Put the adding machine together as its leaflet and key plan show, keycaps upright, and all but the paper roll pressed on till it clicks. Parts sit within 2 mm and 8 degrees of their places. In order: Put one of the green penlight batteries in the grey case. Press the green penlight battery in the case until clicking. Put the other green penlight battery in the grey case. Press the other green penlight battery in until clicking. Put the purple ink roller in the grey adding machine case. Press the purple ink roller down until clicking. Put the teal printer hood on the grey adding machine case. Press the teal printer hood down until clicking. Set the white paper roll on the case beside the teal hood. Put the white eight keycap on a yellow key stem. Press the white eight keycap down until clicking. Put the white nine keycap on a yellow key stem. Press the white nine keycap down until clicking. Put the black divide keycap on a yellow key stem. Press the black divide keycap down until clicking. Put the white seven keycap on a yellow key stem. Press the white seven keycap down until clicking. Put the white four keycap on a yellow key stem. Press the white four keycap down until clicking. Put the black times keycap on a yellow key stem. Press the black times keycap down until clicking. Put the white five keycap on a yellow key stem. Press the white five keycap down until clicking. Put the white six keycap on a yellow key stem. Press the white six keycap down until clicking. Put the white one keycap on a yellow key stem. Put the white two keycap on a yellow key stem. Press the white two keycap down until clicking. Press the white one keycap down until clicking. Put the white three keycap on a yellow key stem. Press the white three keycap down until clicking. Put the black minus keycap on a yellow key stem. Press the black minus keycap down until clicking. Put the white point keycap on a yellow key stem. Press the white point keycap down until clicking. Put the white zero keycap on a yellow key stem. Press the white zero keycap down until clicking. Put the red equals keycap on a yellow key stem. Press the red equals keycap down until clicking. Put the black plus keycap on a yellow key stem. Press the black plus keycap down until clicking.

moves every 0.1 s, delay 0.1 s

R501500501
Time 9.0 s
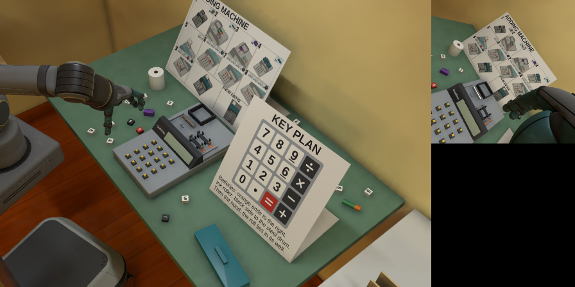C549 R451697445500600500556500583081t513490603i518589604m503590605e362660432

R501497501
R501491501e500491500
R500482501e500482500
R500474501e500475500
R500469501e501474501
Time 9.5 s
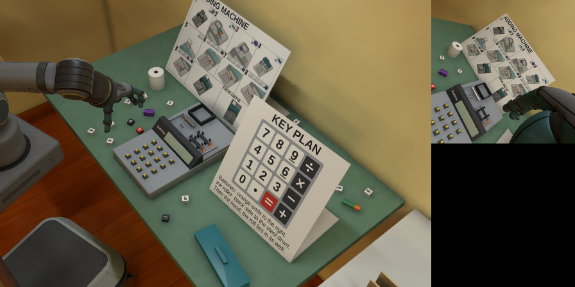C549 R451694445500600500556500583081t513490603i518589604m503590605e362658432

R501471501e501475501
R501474501e501476500
R501477501e500476500
R500476501e500476500
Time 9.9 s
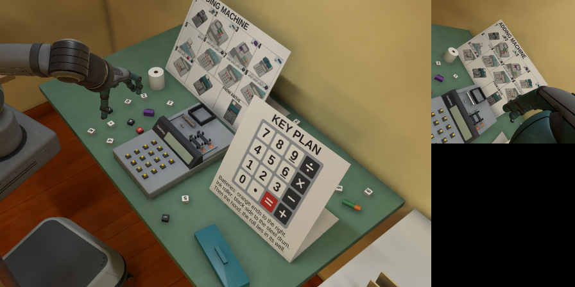C549 R451684445500600500556500583081t513490603i518589604m503590605e362648433

R500477501e500476500
R500482501e499477499
Re499484499
R501497501
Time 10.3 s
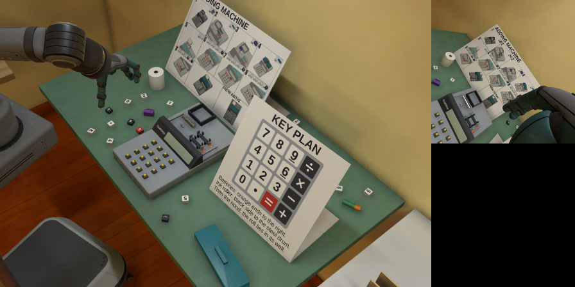C549 R451676445500600500556500583081t513490603i518589604m503590605e362640432

hold
hold
hold
hold
B501498499
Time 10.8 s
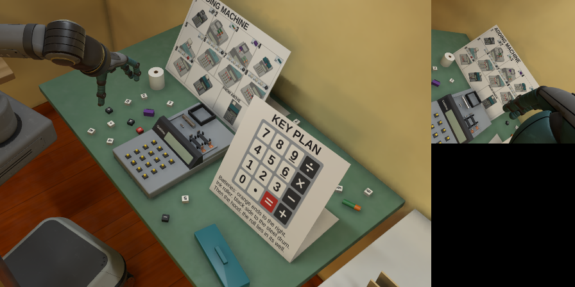C549 R451675445500600500556500583081t513490603i518589604m503590605e362638432

B503493498
B505486495
B508478492
B510470490
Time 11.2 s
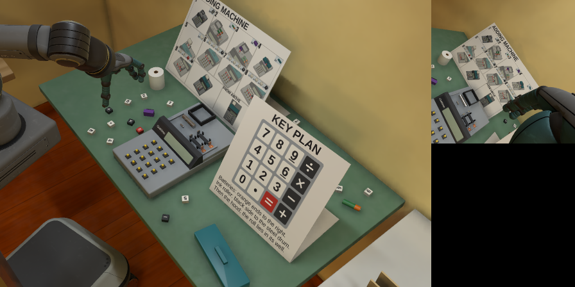C549 R454675443500600500557500582081t513490603i518589604m503590605e365638432

B513463488
B515458485
B517452483
B518446482
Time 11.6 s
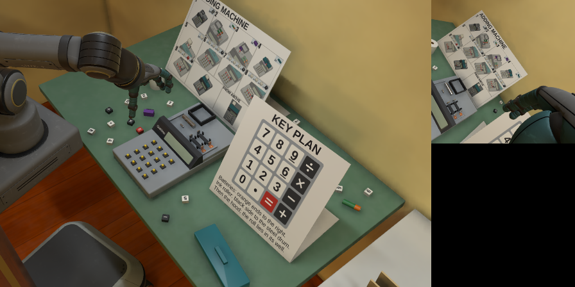C549 R471675435500600500560500580081t513490603i518589604m503590605e379638427

B520442480
B521438479
B522435478
B523432477
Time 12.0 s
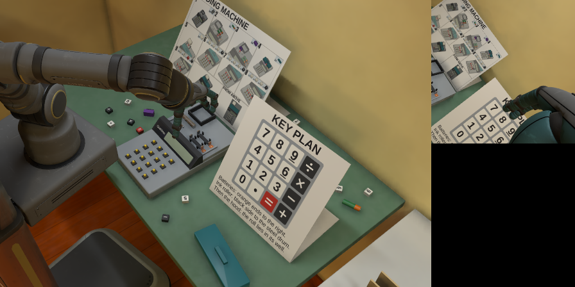C549 R495675420500600500565500576081t513490603i518589604m503590605e402638418

B523431476
B523431476
B524431476
B524432477
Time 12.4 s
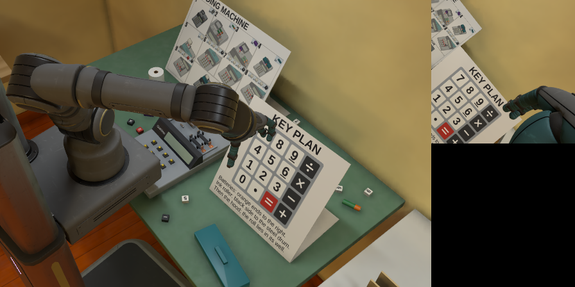C549 R521675401500600500570500572081t513490603i518589604m503590605e428638406

B523433477
B521436478
B520440479
B519445481
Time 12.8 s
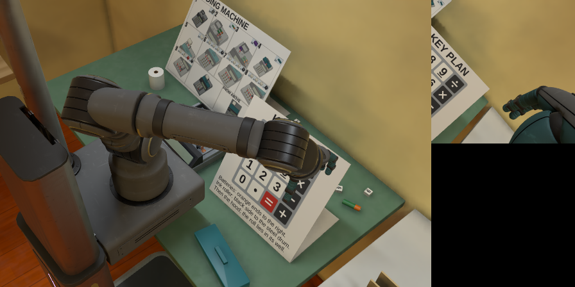C549 R546675382500600500575500567081t513490603i518589604m503590605e454638393

B518449483
B516454485
B514461486
B511468488
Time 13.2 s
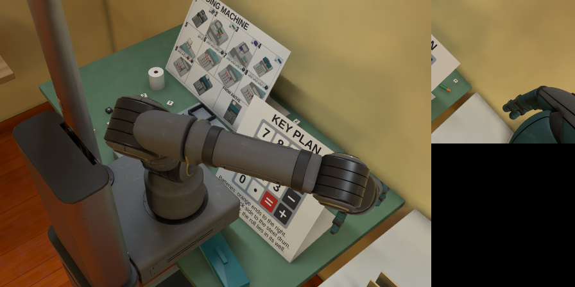C549 R564675366500600500578500563081t513490603i518589604m503590605e473638381

B509474491
B506481494
B504489497
hold
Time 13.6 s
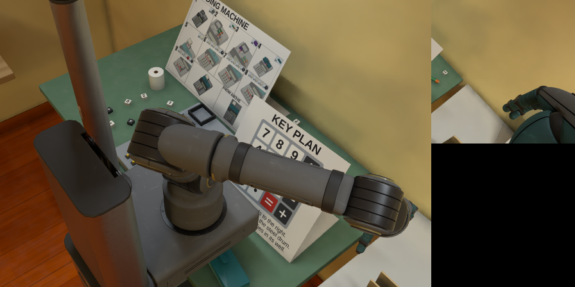C549 R572675358500600500579500561081t513490603i518589604m503590605e482638375

hold
hold
hold
hold
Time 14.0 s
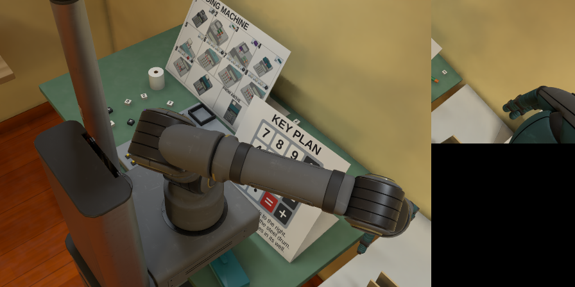C549 R572675358500600500579500561081t513490603i518589604m503590605e483638374

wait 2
Rm500498500
Ri498500500m500483498
Ri496500500m500460486
Ri495500500m501452466
Rm502465461
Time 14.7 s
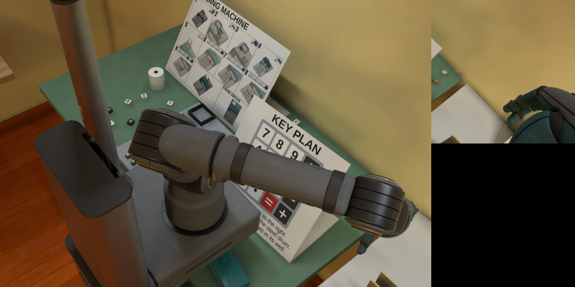C549 R572675358500600500579500561078t513490603i516589604m503572603e483638374

Rm502485470
hold
hold
R503506507t500501500i500499500
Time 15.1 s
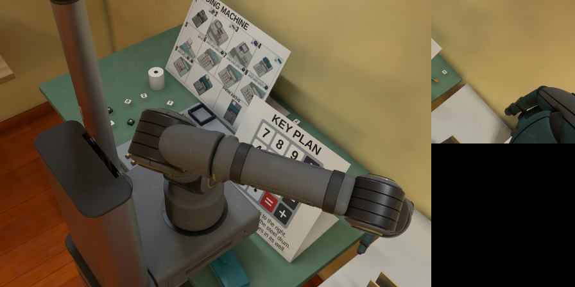C549 R572675358500600500579500561060t513489603i513587604m505537564e483638374

R506512516500502500500t500506501i500493501
R512517532500507500500t500512501i500488501
R518517546500513500500t500515501i500490500
R524506555500524500500t500513500
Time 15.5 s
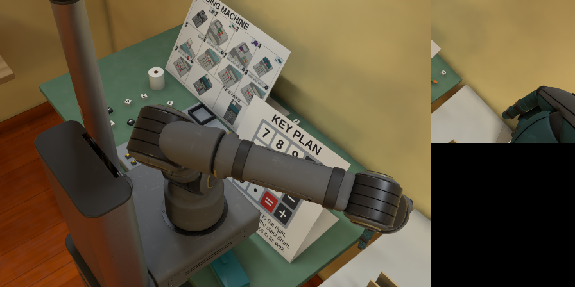C549 R573679363500600500581500559051t513495604i513579607m505537563e482637377

R527494557500534500500t500512500i500494499
R526484551500539500500t500513500i500491500
R523481543500539500500t500512500i500490500
R520480535501538500500t500510500i500489500
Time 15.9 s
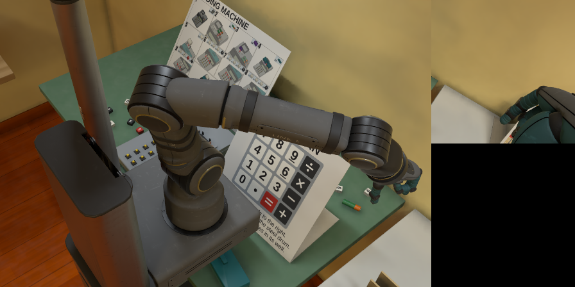C549 R582678383500600499597500525030t513511605i513570606m505537563e482630392

R518482530501538499500t500503499i500495499
R515487528500539499500t501515496i502482495m500500498
R513493527500540499500t500501500i500497500m500499500
R511502527500541500500t500506499i501492499m500500499
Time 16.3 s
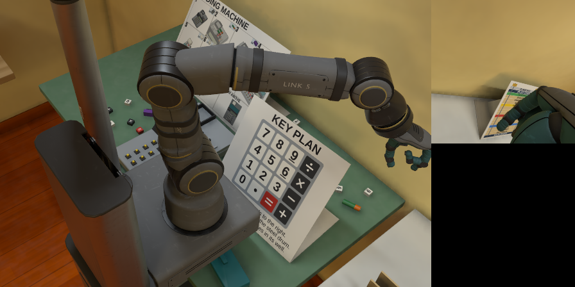C549 R588672394500600500598500478014t513521604i513558605m506537562e484628402

R509511527500543500500t501517494i502483494m500500498
R506526528500545500500t499497501i499503501m500500501
R504541529500546499500m500500501
R502555530500544499500i498514504
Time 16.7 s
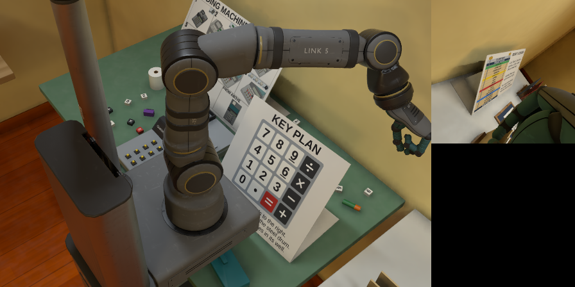C549 R591675404499600500573500432000t514533601i514544602m506537561e493627408

R500563529500541500500
R499568528500537500500
R498570526500533500500
R499570526500529499500
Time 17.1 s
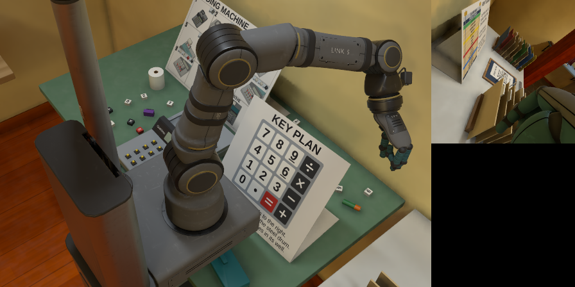C549 R592697414500600500529500404013t512521604i513557606m506537562e509630416

R499570526500527500500
R500569526500527500500
R500570527500526500500
R501569527501526499500
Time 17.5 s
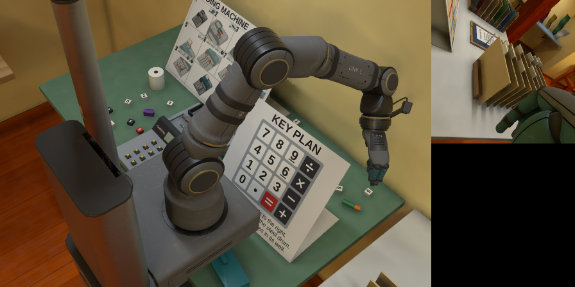C549 R591722424500600499494499400014t512521604i512558606m506537562e526639425

R502568528501525499500
R504563528501524499500
R505556526500522500500
R504541521501517500500
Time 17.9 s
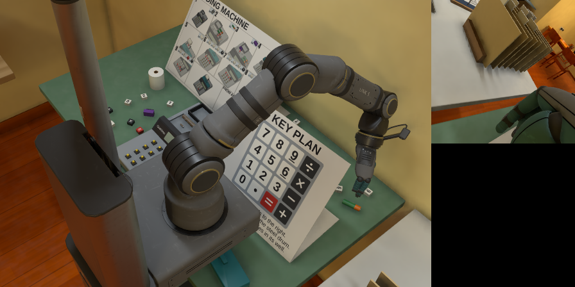C549 R592747434500600499462500407014t512521604i512558606m506537562e540656434

R503527514501511500500
R502513507
R501505502501502500500
hold
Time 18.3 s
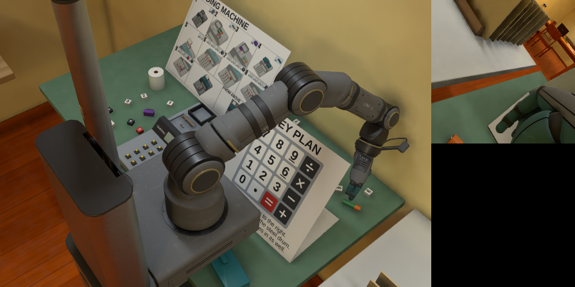C549 R593759440500600500447499415014t512521604i512558606m506537562e545668438

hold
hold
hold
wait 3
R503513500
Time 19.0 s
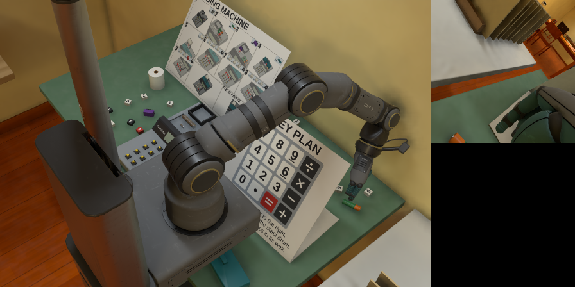C549 R593759440500600500447500415014t512521604i512558606m506537562e545668438

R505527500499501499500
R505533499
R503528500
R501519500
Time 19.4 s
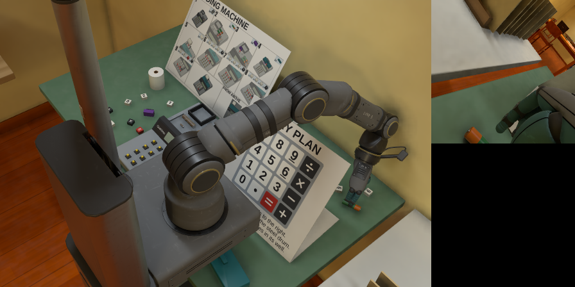C549 R595768440500600499446499416014t512521604i512558606m506537562e547675439

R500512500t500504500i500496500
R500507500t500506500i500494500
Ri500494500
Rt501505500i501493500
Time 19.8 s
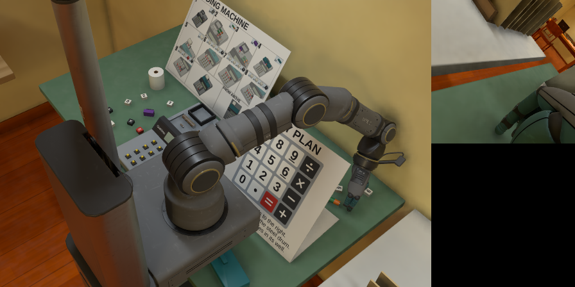C549 R595772440500600499446499416009t512525604i512555606m506537562e548679439

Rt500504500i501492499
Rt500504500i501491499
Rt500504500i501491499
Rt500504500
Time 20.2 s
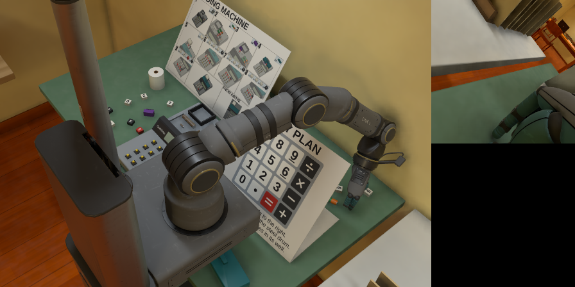C549 R595772440500600499446499416001t513529604i513549606m506537562e548679439

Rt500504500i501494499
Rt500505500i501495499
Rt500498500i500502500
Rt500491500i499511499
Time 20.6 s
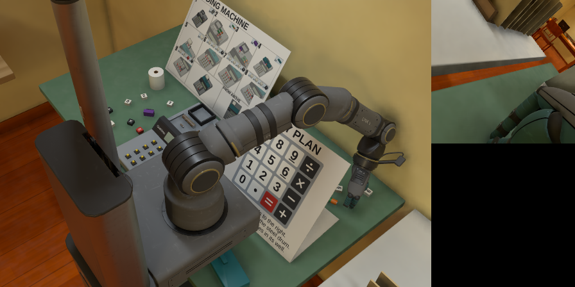C549 R595772440501600499446500416000t513533605i514544606m506537562e548679439

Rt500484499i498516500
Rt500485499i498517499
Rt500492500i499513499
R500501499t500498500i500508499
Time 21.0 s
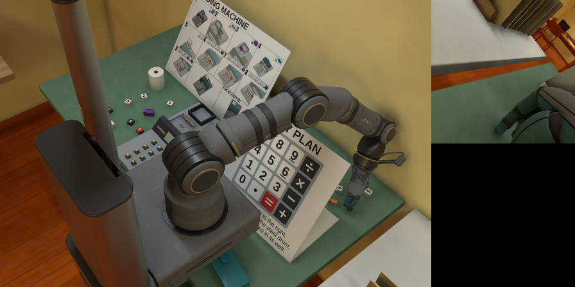C549 R595772440501600499446500416014t513520604i513556605m506537562e548679439

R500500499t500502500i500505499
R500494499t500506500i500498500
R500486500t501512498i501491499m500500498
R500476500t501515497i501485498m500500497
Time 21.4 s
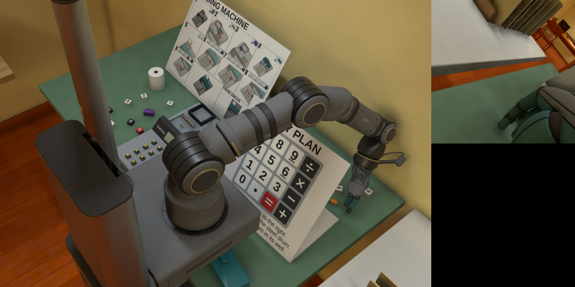C549 R595771440501600499446500416015t513522604i513561604m506537562e548679439

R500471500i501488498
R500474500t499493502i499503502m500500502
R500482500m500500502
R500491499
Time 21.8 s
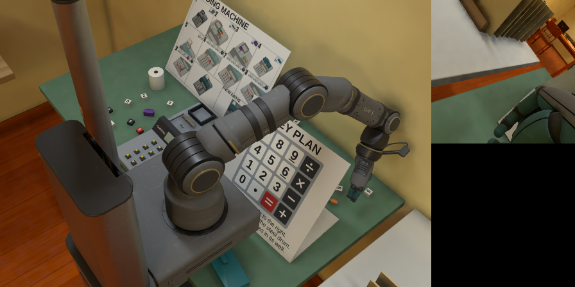C549 R595762440501600500446500416003t513529603i513552604m506537561e546672439

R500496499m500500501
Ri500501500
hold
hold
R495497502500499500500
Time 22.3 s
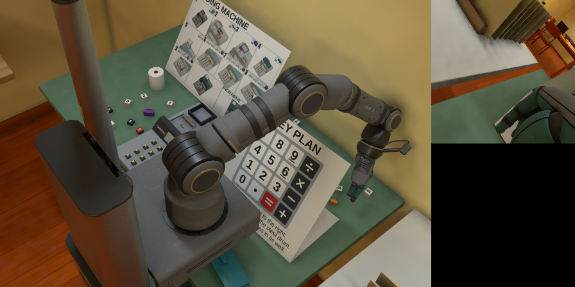C549 R595760440501600499446500416013t512522605i513557605m506537562e546671438

R488493505500496500500
R471481512500487500500
R456471520500476500500e465449505
R447463531500466500500
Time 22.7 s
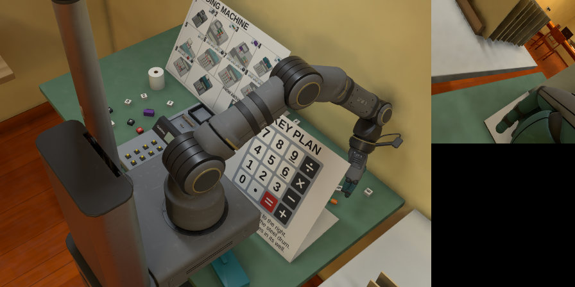C549 R588757442501600500455500411013t512521605i513557605m506537562e543665440

R446462541500461501500
R449463550500461501500
R453465555499462501500
R455467558499464501500
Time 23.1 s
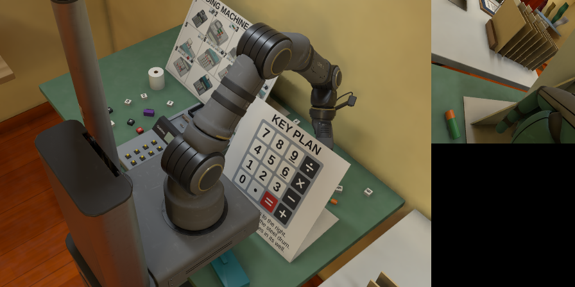C549 R569743458501600500500500400013t512521605i513557605m506537562e526647441

R456468560500465501500
R456470561500468501500
R456472560500471500500
R456476557500475500500e484501510
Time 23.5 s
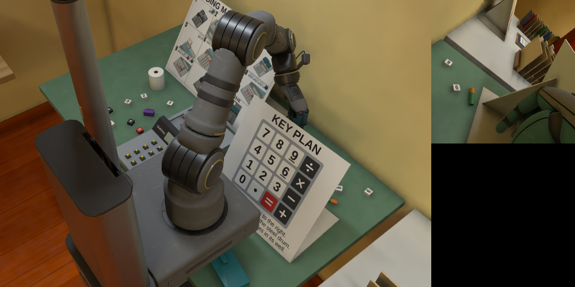C549 R553732480500600500542500409013t512521605i513557605m506537562e514641443

R458481551500480500500
R466487537500488501500
R476493523
R487497510
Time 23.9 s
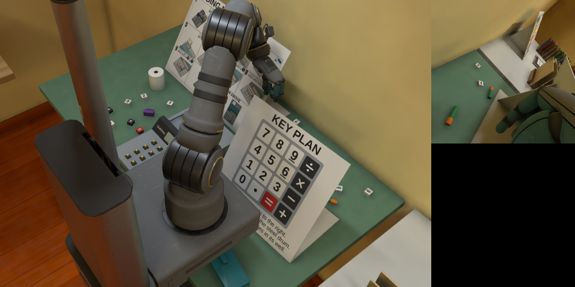C549 R539725497500600499561499421013t512521605i513557605m506537562e508642447

hold
R500500500501500500500
hold
hold
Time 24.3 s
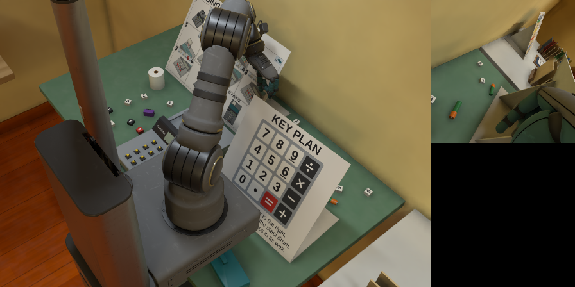C549 R537725498500600500561500421013t512521605i513557605m506537562e507643448

R497491496500497500500
R492480492500491500500
R484465487500476500500
R479454484500462500500
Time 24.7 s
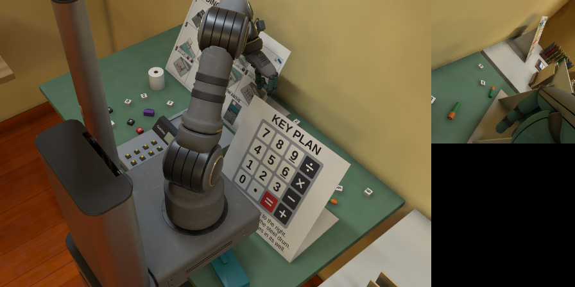C549 R535721497500600500567500425013t512521605i513557605m506537562e506641446

R476448481500454500500
R477448480499454500500
R483459483499463500500
R489471488499475500500
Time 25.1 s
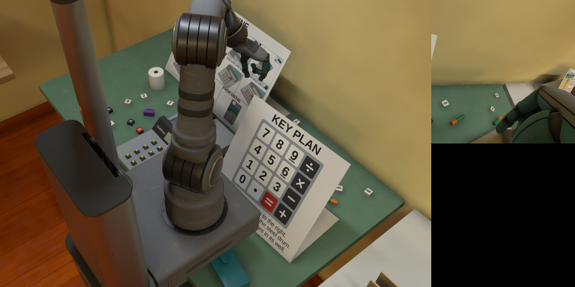C549 R526703490500600500596500471013t512521605i513557605m506537562e496629425

R495485494499487500500
hold
R500499500500499500500
R501500500
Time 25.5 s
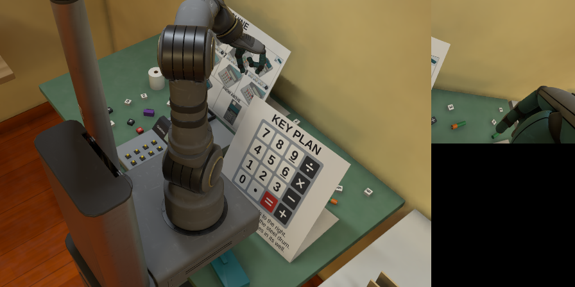C549 R524698488500600500599500488013t512521605i513557605m506537562e491628414

hold
R502500499
R506504496
R513509490500501500500
R527515481501504500500
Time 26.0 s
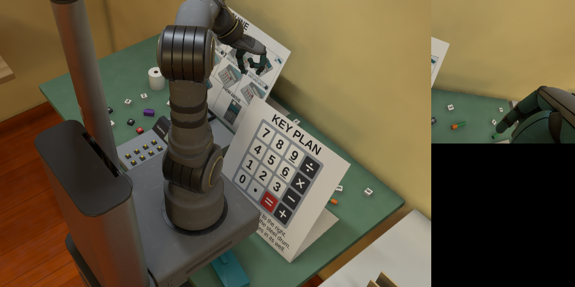C549 R525698488500600500599500487013t512521605i513557605m506537562e491628414

R540519473501508500500
R551520466502514500500
R555519463503520500500
R553515463503524499500
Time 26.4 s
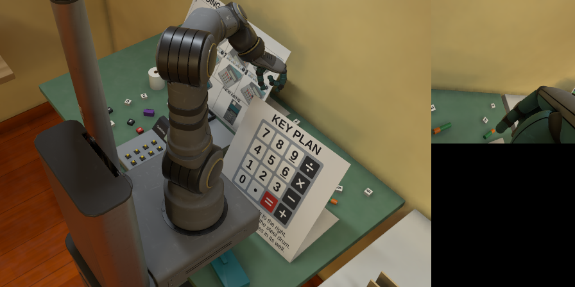C549 R539705478500600502597500476013t512521605i513557605m506537562e491627412

R548512466503525498500
R536508474502520498500
R524505482501515499500
R512502490
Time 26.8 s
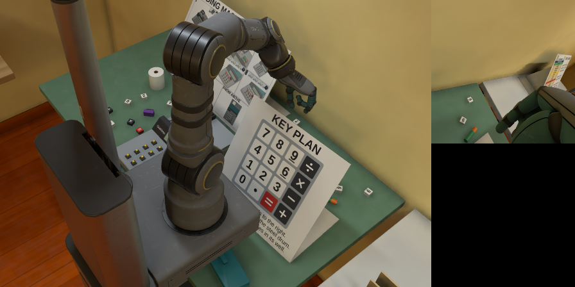C549 R555709467503600505586500450013t512521605i513557605m506537562e494628414

hold
hold
hold
hold
B501506500
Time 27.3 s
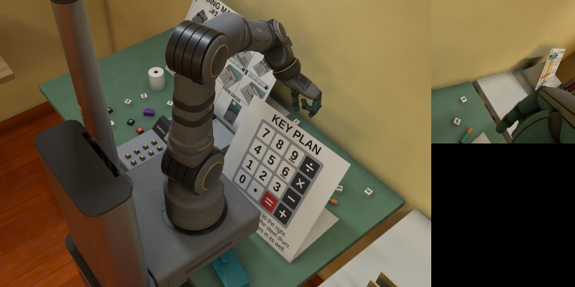C549 R557710465503600505584500446013t512521605i513557605m506537562e495628415

B502518500
B504531500
B506542500
B507551500
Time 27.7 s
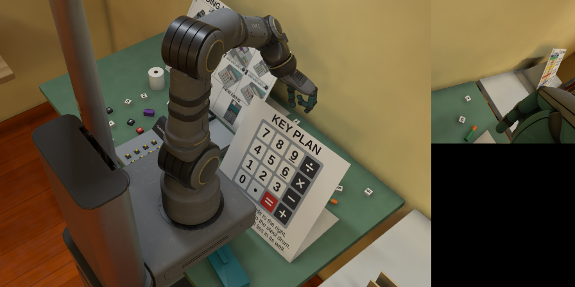C549 R553710470503600505584500446013t512521605i513557605m506537562e491628421

B508558500
B508563500
B509565501
B509564501
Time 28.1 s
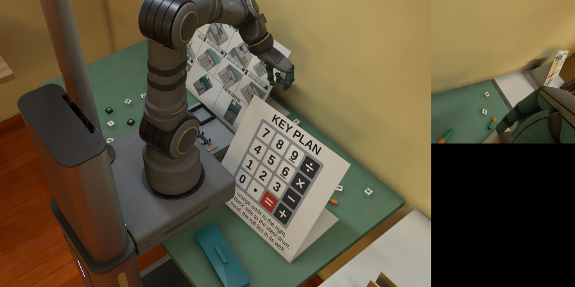C549 R541710491503600505584500446013t512521605i513557605m506537562e479628442

B508561500
B507555500
B506546500
B505535500
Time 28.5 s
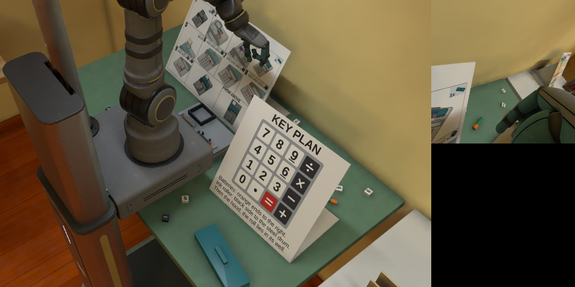C549 R528710515503600504584500446013t512521605i513557605m506537562e466628464

B503523500
B501510500
hold
R502500498501500500500
